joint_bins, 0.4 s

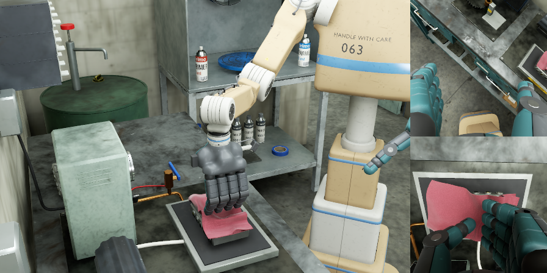R joints 51 18 51 19 -100 -42, 670 -286 122, 2 2 -100, 70 71 3, 11, tips 0 -20 180, 43 17 183, 14 17 183, -14 17 183, -43 17 183. L joints 27 10 114 20 -104 108, 595 177 248, 53 -21 -82, -6 -98 21, 156, tips 0 97 180, 43 -93 183, 14 -93 183, -14 -93 183, -43 -93 183. Torso joints 677. Camera 1656 127 837, -82 -38 -44, -41 91 -2

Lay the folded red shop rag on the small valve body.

127 126 118 126 138 126 20 128 128 128 128 128 128 128 128 128 128 128 128 128 128 128 128 128 128 128 128 128 255 128 128 128 128 128 128 128 128 128 128 128 128 128 128 128 128
